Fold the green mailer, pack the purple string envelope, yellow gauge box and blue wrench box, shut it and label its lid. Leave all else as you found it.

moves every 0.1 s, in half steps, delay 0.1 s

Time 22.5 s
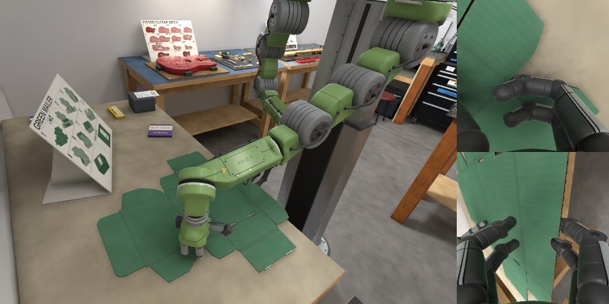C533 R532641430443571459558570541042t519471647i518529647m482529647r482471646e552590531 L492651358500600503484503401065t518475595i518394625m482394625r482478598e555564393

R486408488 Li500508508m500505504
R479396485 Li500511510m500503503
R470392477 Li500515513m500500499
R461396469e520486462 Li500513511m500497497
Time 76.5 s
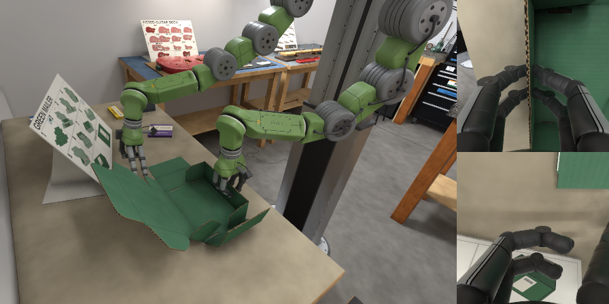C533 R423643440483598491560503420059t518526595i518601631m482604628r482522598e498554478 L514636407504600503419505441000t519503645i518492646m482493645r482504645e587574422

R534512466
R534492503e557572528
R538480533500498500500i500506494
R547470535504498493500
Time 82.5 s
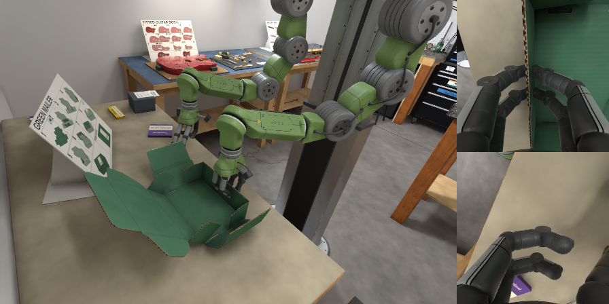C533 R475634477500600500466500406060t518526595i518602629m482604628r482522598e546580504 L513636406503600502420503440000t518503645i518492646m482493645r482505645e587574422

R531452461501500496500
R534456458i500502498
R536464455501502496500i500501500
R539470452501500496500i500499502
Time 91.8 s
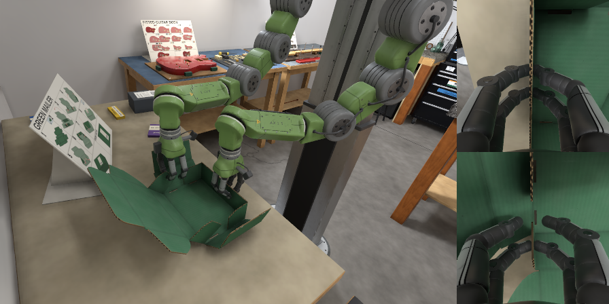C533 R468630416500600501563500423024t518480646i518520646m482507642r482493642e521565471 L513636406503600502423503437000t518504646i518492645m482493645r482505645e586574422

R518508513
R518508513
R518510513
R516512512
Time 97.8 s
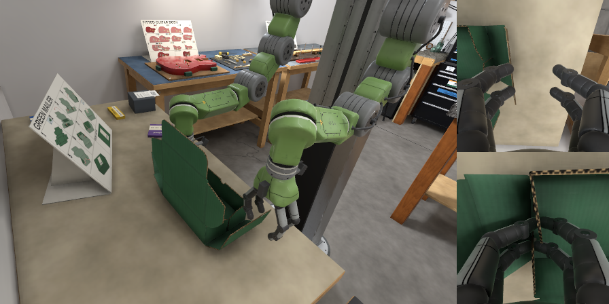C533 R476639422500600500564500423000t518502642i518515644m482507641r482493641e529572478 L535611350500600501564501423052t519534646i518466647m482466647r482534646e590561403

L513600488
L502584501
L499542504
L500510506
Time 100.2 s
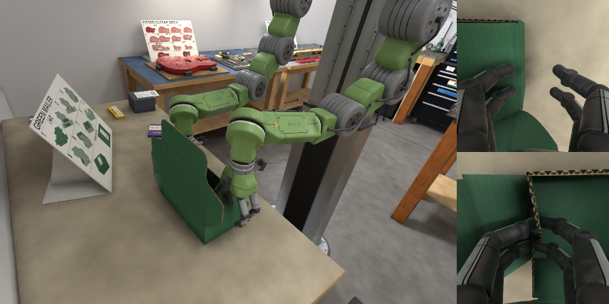C533 R476639422500600500564500423000t518502642i518515644m482507641r482493641e529572478 L515623374500600500564500423049t519534646i518469646m482469646r482534646e582563411

L483534525i500496500
L490538515m500495500
L496528507i500496501
Li500497501m500498501
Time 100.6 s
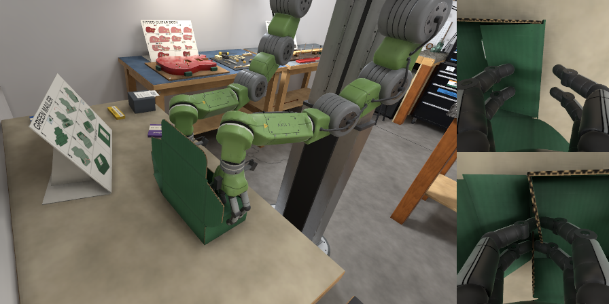C533 R476639422500600500564500423000t518502642i518515644m482507641r482493641e529572478 L512628378500600500564500423051t519534646i518466646m482466646r482534646e581564412

Lm500500501
Lm500502500
L503502500t500497500i500502500r500497500
L503514500t500495500i500505500m500508500r500495500
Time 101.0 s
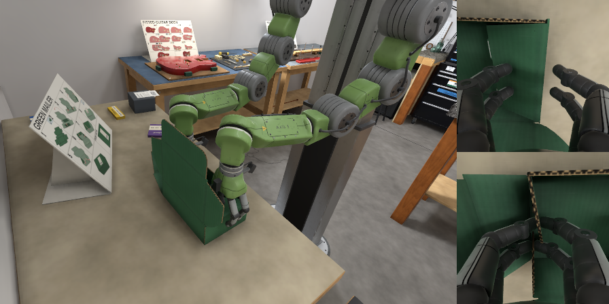C533 R476639422500600500564500423000t518502642i518515644m482507641r482493641e529572478 L511630378500600500564500423053t519533646i518464647m482464647r482534646e581565412

L503524500m500505500
L504530498t500495500i500505500m500505500r500495500
L504532501i500505500m500499500r500496500
L504532501t500497499i500506499m500505499r500495499
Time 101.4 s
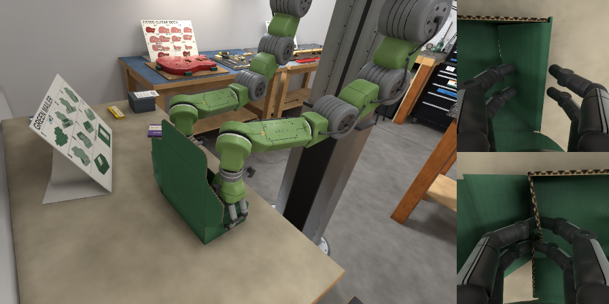C533 R476639422500600500564500423000t518502642i518515644m482507641r482493641e529572478 L511634378500600500564500423043t519528646i518469647m482469646r482529647e581566412

L503532500t500496499i500508498m500509498r500493498
L504528498t500495499i500509498m500511498r500492498
L504524498t500495499m500508499
L503514500t500494499i500506500m500506500r500492499
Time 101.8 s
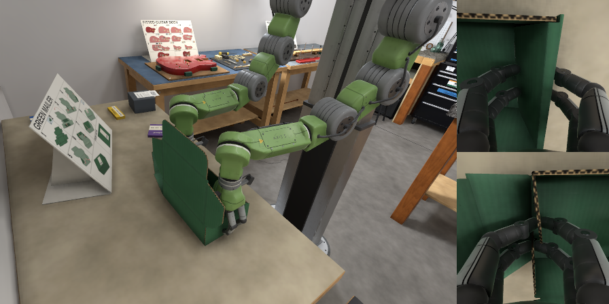C533 R476639422500600500564500423000t518502642i518515644m482507641r482493641e529572478 L512641378500600500564500423029t519523645i518477645m482477645r482522645e581568411

Lt500494499i500507499m500506499r500492498
Lt500493499i500507499m500507499r500490498
L500500503t500495499i500505499m500505499r500493499
Lt500494498i500507498m500507498r500490497
L503500500t500491497i500511497m500511497r500486496
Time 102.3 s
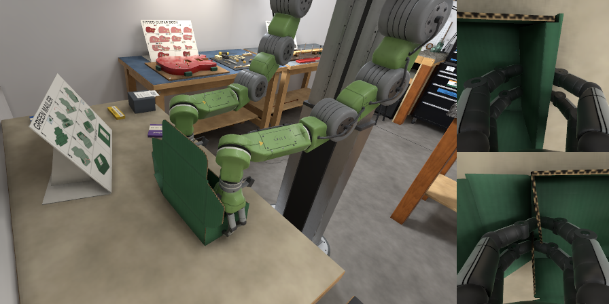C533 R476639421500600500564500423000t518502642i518515644m482507641r482493641e529572478 L512642377500600500564500423025t519520646i518480645m482479645r482520645e581568411

L504500498t500490497i500512496m500512496r500485495
L505500497t500490497i500513496m500513496r500485495
L507500495i500514495m500514495r500485494
L508500494t500490496i500516494m500516494r500484494
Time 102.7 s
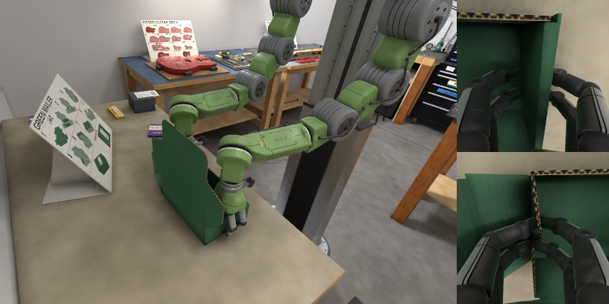C533 R476639422500600500564500423000t518502642i518515644m482507641r482493641e529572478 L512642377500600500564500423022t519518645i518480645m482480645r482518645e581568411

L509500492502500501500t500489496i500518494m500518494r500483494
L508500494508500507500i500519493m500519493r500483493
L507500495515500513500t500490496i500519493m500519493r500483493
L504498495512500510500t500491496i500517493m500517493r500484493
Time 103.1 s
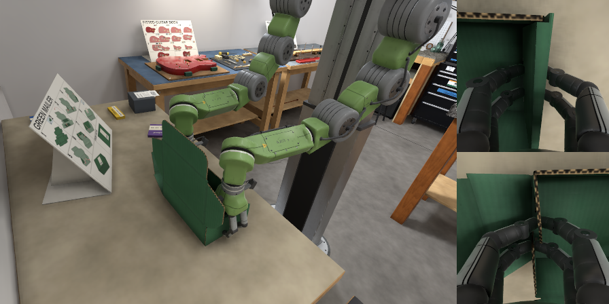C533 R476639422500600500564500423000t518502642i518515644m482507641r482493641e529572478 L513642376498600503564503423014t519514644i518484644m482484644r482514644e582568411

L501496498t500491496r500484493
Lt500487495i500517493m500517493r500481491
L500498503498500499500i500518492m500518492r500480491
L499500504489500491500t500487494i500519491m500520491r500479490
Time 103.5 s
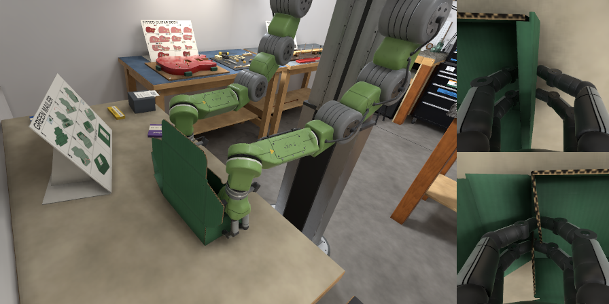C533 R476639421500600500564500423000t518502642i518515644m482507641r482493641e529572478 L514642375494599508563510423004t519510643i518490643m482489643r482510642e584569410

L499502504480500483500t500486493i500521489m500521489r500478489
L498504506476502479500t500485493i500522489m500522489r500477488
L498504506476502479500t500484492i500522488m500523488r500476487
L499504504485500487500t500483491i500523488r500474485
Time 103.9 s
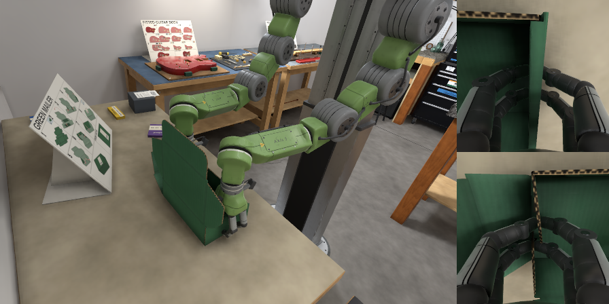C533 R476639422500600500564500423000t518502642i518515644m482507641r482493641e529572478 L514643376503600496563495423004t519510643i518490643m482490643r482510643e580568411

Lt500482490m500523488r500472484
L503504500505500504500t500481489i500523487m500523487r500471482
L503504500512500510500t500480489i500524487m500524487r500470482
L504504498515500513500t500479488i500525486m500525486r500469481
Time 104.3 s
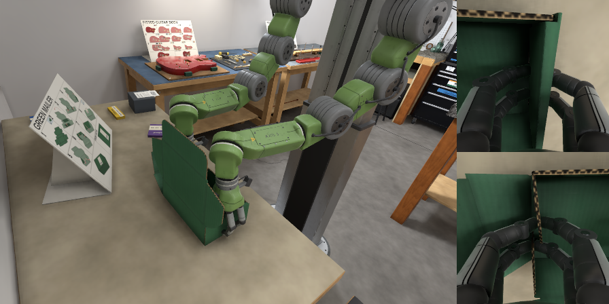C533 R476639422500600500564500423000t518502642i518515644m482507641r482493641e529572478 L513643376508599491563488423003t519510644i518491642m482491642r482510644e578567412

L503502500514500512500i500526485m500526485r500468480
L503502500509500508500t500478487i500528483m500528483r500468479
Li500529482m500529482r500467478
R502500501 Lt500477486i500530481m500530481r500466477
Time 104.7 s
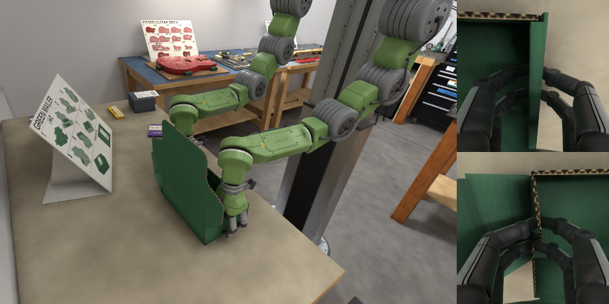C533 R476639422500600500564500423000t518502642i518515644m482507641r482493641e529572478 L514643376500600500563500423003t519510643i518491643m482491643r482509643e581568411

hold
Rt500515490i500483493m500488494r500512494 Lt500476485i500532479m500532479r500465475
Rt500505497i500494498m500496498r500504498
Rt500499500i500500501m500501500r500499500
Rt500499500i500501500m500501500r500499500
Rt500499500i500502500m500501500r500499500
Rt500498500i500502500m500502500r500498500
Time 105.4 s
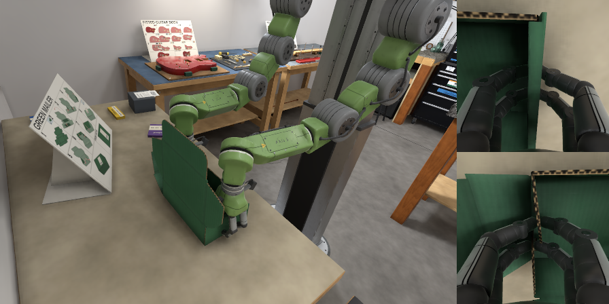C533 R476639422500600500564500423001t518500642i518517645m482508642r482491642e529572478 L514643376500600500563500423003t519509643i518491643m482491643r482509643e581568411

Rt500491501i500506500m500507501r500493501
Rt500479503i500513501m500516503r500484503
Rt500474503i500518501m500522504r500478504
Rt500478502i500517501m500520503r500480503
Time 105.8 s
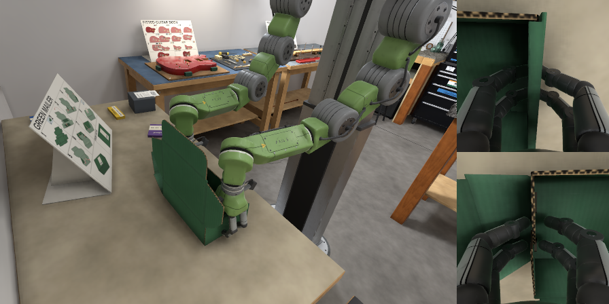C533 R477639422500600500564500423025t518485645i518525645m482519644r482481644e529572478 L514643376500600500563500423003t519509643i518491643m482491643r482509643e581568411

Rt500487501i500510501m500512502r500488502
Ri500503501m500504501
R502494501i500498500
R505476504t500498500i500496500
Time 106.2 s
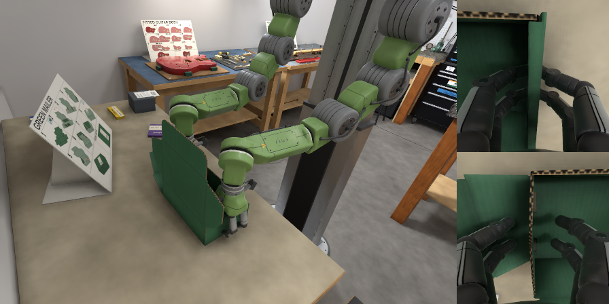C533 R477639422500600500564500423054t518468646i518538647m482534647r482466646e529572478 L514643376500600500563500423003t519509643i518491643m482491643r482509643e581568411

R506454505r500501500
R505436507
R502424507m500501500
R498408506
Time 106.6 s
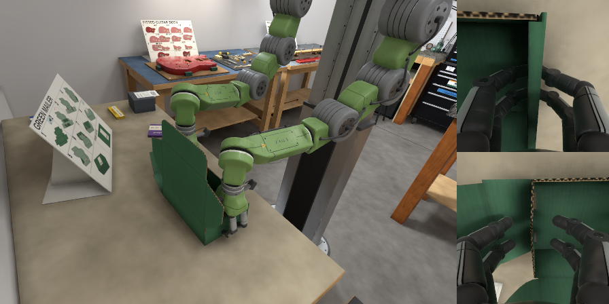C533 R477628423500600500564500423052t518466646i518534647m482533647r482466647e530571479 L514643376500600500563500423003t519509643i518491643m482491643r482509643e581568411

R491398508
R476416524501502498500
R458440546
R441468568
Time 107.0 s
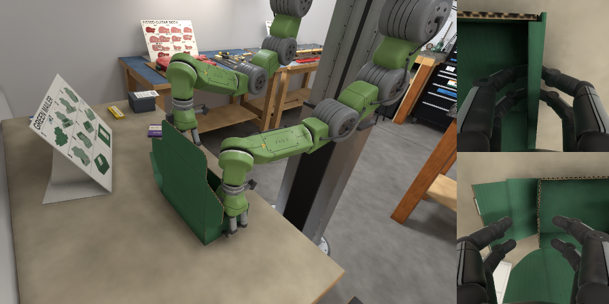C533 R474610426500600500563500422052t518466646i518534647m482534647r482466647e528566479 L514643376500600500563500423003t519509643i518491643m482491643r482509643e581568411

R429484579
R427500582
R429512579
R445540567
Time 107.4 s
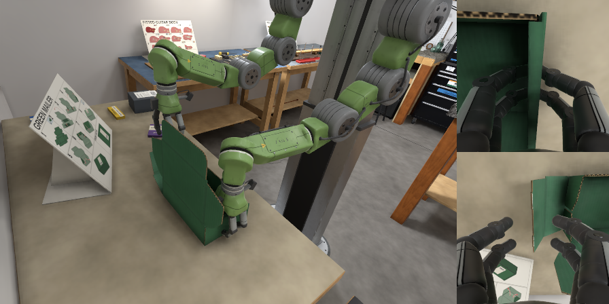C533 R459608442501600500563499422052t518466646i518534647m482534647r482466647e522563484 L513643376500600500563500423003t519509643i518491643m482491643r482509643e581568411

R460566550
R482592527
R496598507
R505566497
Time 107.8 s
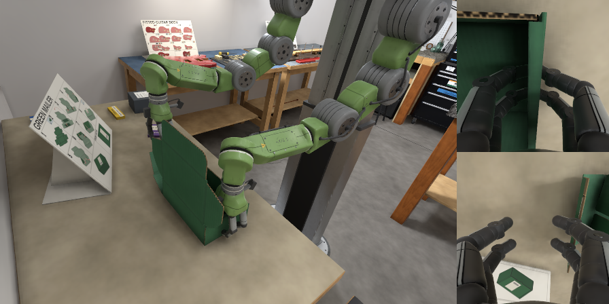C533 R452623451502600500563499422052t518466646i518534647m482534647r482466647e519567488 L513643376500600500563500423003t519509643i518491643m482491643r482509643e581568411

R504522495
R504502498
hold
hold
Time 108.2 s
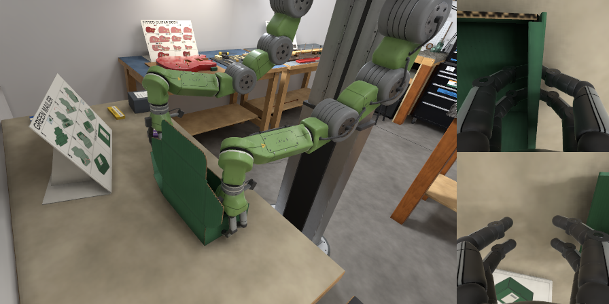C533 R452629451501600500563500422052t518466646i518534647m482534647r482466647e520569488 L513643376500600500563500423003t519509643i518491643m482491643r482509643e581568411

hold
R522506477
R542510457499502502500
R546508453
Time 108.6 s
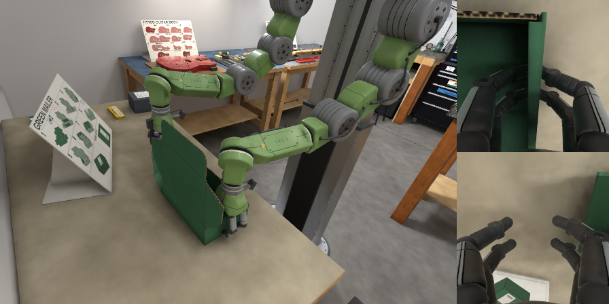C533 R456630446500600500563500422052t518466646i518534647m482534647r482466647e522570487 L513643376500600500563500423003t519509643i518491643m482491643r482509643e581568411

R535496462
R527484468
R525476471
R526474470
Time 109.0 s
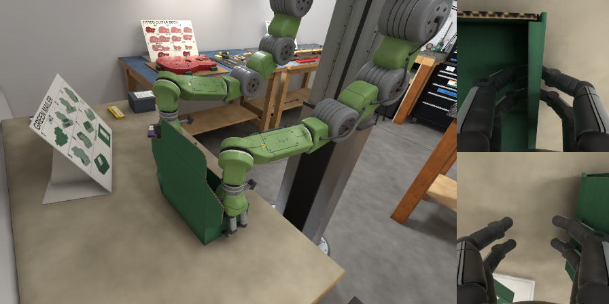C533 R462629440500600500562500422052t518466646i518534647m482534647r482466647e525571485 L513643376500600500563500423003t519509643i518491643m482491643r482509643e581568411

R527476468
R527478468
R529484467i500501500
R530488465
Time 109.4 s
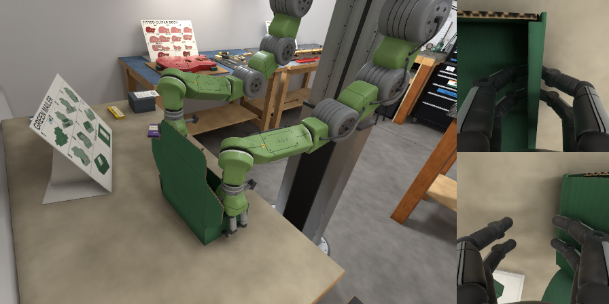C533 R468624432500600500562500422052t518466646i518533647m482534647r482466647e527570482 L513643376500600500563500423003t519509643i518491643m482491643r482509643e581568411

R530492465
R530494465
R530500465
R530510468
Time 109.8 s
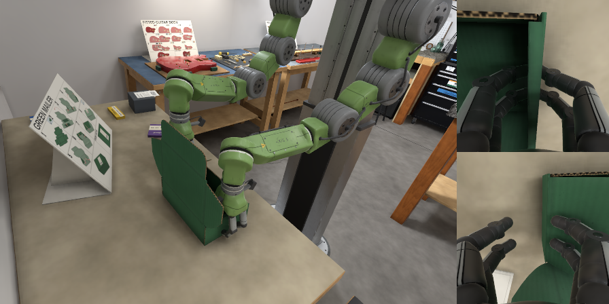C533 R474623425500600500562500422050t518466646i518532646m482532646r482466647e528569479 L513643376500600500563500423003t519509643i518491643m482491643r482509643e581568411

R528522471i500504500
R521534479
R515538486i500504501m500503501
R507526495i500501501m500504501
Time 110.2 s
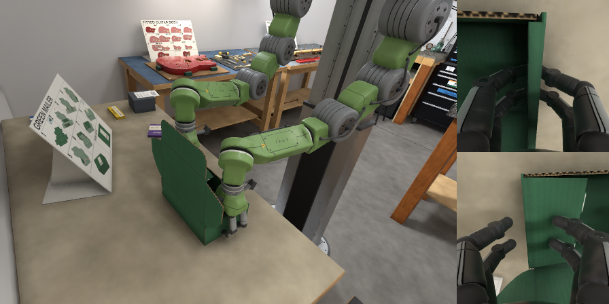C533 R478628419500600500562500422053t518466646i518535646m482533646r482466647e529570477 L513643376500600500563500423003t519509643i518491643m482491643r482509643e581568411

R503510500i500499500
Li500532480r500464474
hold
R502502501t500502500i500497500m500498500r500503500
R502514501t500504500i500495500m500495500r500505500
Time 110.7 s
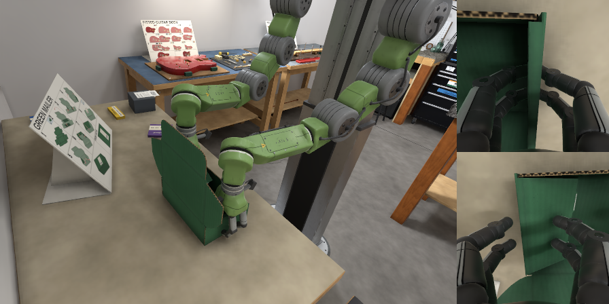C533 R478630419500600499562500422053t518466646i518534646m482535647r482466647e530571477 L513643376500600500563500423003t519509643i518491643m482491643r482509643e581568411

R502526501t500504500m500495500r500505500
R500532503t500504500i500495500m500495500r500505500
R502532501t500504500i500501500m500501500r500504500
R500532503t500502500i500496500m500495499r500504499
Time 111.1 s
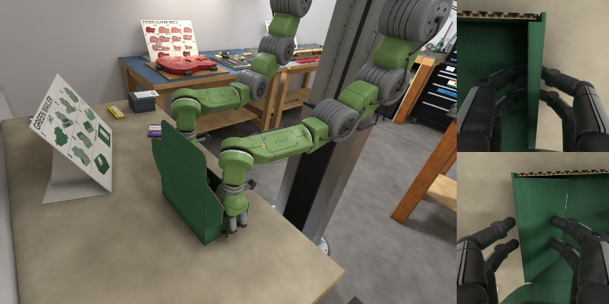C533 R478635419500600500562500422043t518471646i518530646m482530647r482472647e530572477 L513643376500600500563500423003t519509643i518491643m482490643r482509643e581568411

R500530503t500504499i500492498m500491498r500508498
R500526503t500505499i500490498m500489498r500508498
R500522503t500505499i500492499m500491499r500507499
R500514503t500504499i500494499m500493499r500507499
